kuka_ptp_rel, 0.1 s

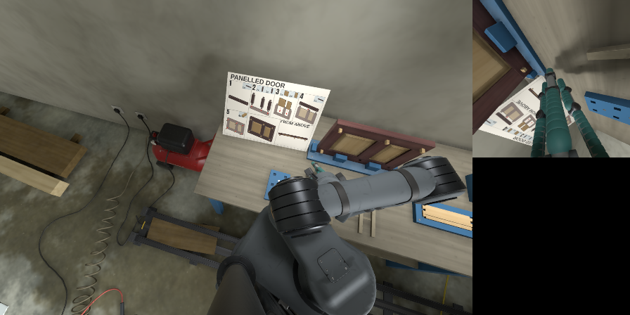R joints -65 109 81 131 -32 -70 67, 449 105 868, 61 34 -71, -55 -45 -70, 27. Torso joints 907. Base. Camera -11 202 1717, 33 23 -91, 57 -82 0

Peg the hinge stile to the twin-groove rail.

PTP_REL {A1 -1.74, A2 -3.82, A3 -5.85, A4 2.31, A5 2.69, A6 9.59, A7 -0.84}
